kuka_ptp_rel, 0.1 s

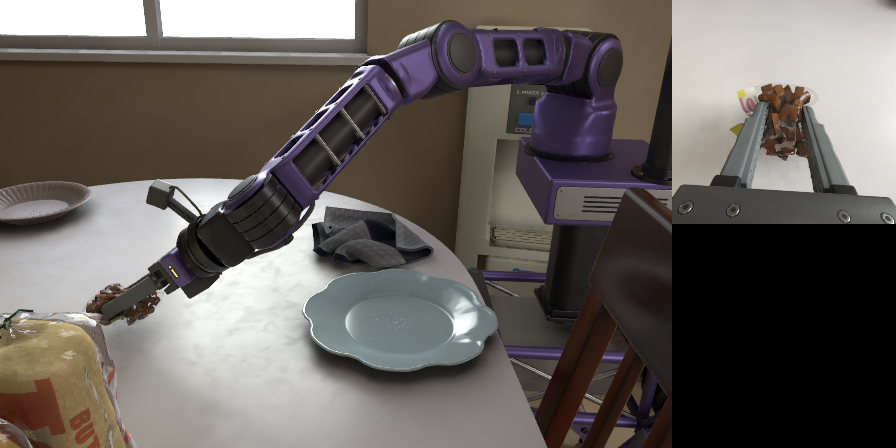R joints -41 79 20 40 94 -56 101, 677 468 46, 80 -15 -59, -19 -98 0, 35. Torso joints 53. Camera 348 1127 438, 8 -92 -38, -100 -9 0

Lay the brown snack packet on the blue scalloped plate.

PTP_REL {A1 0.38, A2 -4.38, A3 -0.50, A4 7.67, A5 -1.75, A6 1.42, A7 3.45}
GRIP(34.4)
